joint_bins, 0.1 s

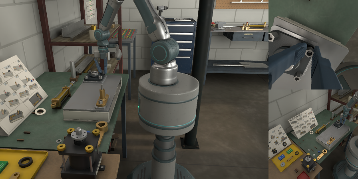R joints 27 26 123 0 31 -126, 422 -203 929, -1 0 -100, -99 -16 1, 18. Torso joints 207. Base. Camera 69 1198 1441, 10 -91 -41, -99 -11 0

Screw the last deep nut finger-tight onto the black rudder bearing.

127 128 128 128 128 173 0 128 128 128 128
